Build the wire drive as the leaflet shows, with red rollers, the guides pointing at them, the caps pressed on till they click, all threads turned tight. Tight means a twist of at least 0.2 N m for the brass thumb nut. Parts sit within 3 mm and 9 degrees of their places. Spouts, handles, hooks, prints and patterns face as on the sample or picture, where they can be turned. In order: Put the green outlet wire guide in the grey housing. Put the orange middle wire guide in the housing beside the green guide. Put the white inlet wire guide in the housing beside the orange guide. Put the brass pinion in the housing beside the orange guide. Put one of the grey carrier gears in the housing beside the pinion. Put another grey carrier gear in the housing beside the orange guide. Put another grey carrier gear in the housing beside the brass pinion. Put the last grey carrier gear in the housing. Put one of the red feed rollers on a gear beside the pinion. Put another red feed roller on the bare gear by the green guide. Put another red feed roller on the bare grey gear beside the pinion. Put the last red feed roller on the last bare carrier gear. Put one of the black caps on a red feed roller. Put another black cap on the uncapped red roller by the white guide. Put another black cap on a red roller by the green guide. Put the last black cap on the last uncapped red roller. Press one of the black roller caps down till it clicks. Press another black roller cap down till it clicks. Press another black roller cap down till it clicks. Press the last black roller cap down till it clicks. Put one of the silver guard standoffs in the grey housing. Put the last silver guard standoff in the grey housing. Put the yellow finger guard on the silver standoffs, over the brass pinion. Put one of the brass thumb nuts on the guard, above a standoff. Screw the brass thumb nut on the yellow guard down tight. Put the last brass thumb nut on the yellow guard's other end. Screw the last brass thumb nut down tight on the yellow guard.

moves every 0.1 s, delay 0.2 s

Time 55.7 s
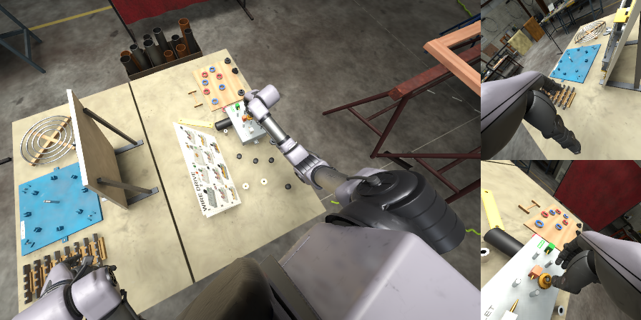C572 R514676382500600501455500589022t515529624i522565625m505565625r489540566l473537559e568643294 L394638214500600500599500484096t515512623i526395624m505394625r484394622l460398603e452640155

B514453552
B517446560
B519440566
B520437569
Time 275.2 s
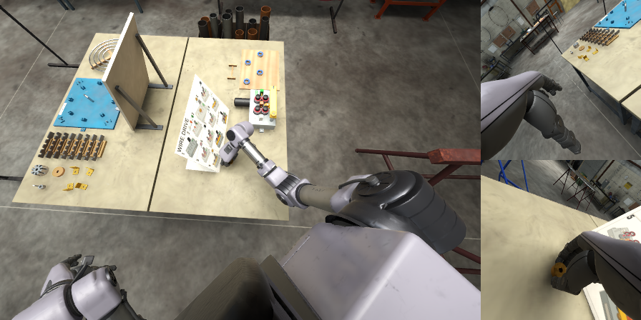C572 R486707316501600500424501435024t515528624i522567625m505567625r489540564l473537558e545649269 L388639213500600500598500482096t515512623i526395624m505394625r484394622l460398603e443641152

R500486500500501500500t504532487i499482494m500483493r500500497l500500498
R503475503500502500500r500500497l500500498
R507466507500504500500r500500497l500500498
R512461514500506500500
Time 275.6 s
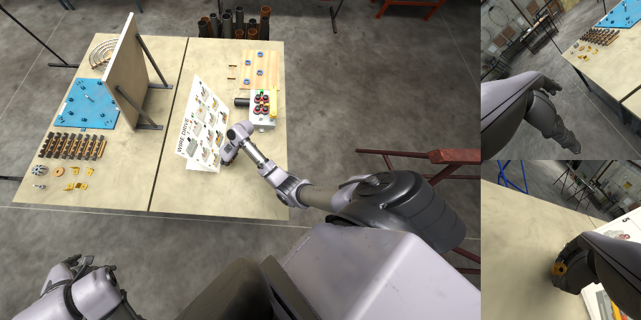C572 R486701316501600500423501436022t514529624i522566625m505566625r489541561l473537555e546649268 L388639213500600500598500482096t515512623i526395624m505394625r484394622l460398603e443641152

R519461522500508500500r500501497l500501498
R525464528499509500500
R529468532499510500500
R531474534500510500500r500501499l500501499
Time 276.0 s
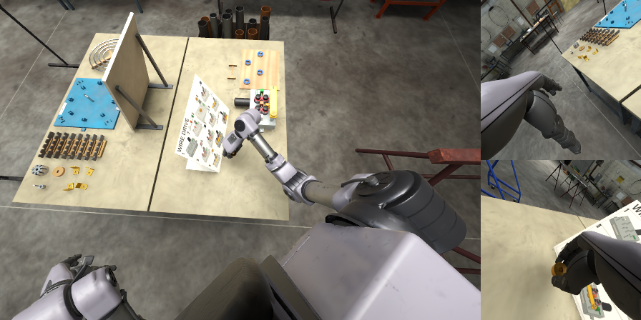C572 R494685325501600500417501444022t514529624i522566625m505566625r488541557l473538553e556648275 L388639213500600500598500482096t515512623i526395624m505394625r484394622l460398603e443641152

R532479535500510500500
R533482536500510500500
R534484537500510500500r500501499l500501499
R535487537500511500500
